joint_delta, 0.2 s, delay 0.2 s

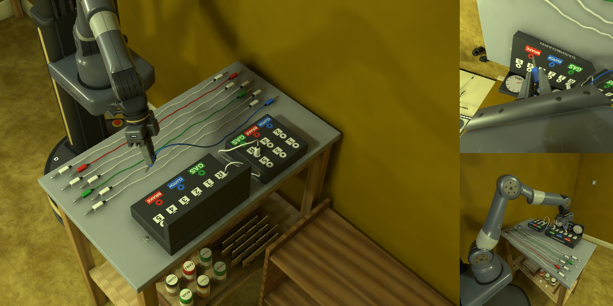R joints 21 36 65 5 59 -60, 617 -191 979, 34 -4 -94, -57 78 -24, 13. Torso joints 421. Base. Camera 1470 -730 2144, -47 46 -75, 68 73 2

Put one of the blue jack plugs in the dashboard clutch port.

R500505555694378557487 B500500500
